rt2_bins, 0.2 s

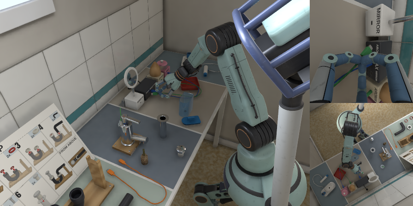R 409 -351 59, 68 7 -73, 55 -70 45, 0, tips 0 -8 133, 5 3 131, -7 6 134. Base. Camera 198 724 855, 17 -77 -62, -98 -19 -3

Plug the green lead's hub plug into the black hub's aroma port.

0 134 129 120 141 129 83 255 128 127 128 129 128 129 127 129 129 128 128 128
